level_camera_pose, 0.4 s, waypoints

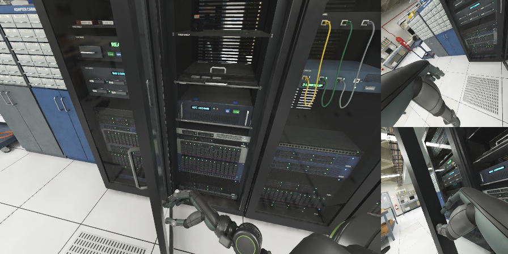R -69 531 327, -92 38 1, -18 -44 88, 28, tips 18 33 148, 25 79 149, 5 78 149, -15 79 144, -33 82 130. L -552 149 26, 0 100 0, 53 0 -85, 114, tips 18 13 147, 25 -124 148, 5 -124 149, -15 -125 145, -33 -123 122. Camera 1331, 0 53 85, 100 0 0
R483633332408538501482456588028t500500500i500500500m500500500r500500500l500500500 L362537257500600500553500415114t500500500i500500500m500500500r500500500l500500500

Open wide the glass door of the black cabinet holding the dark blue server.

R463627328411543484458438566028t500499500m500499500
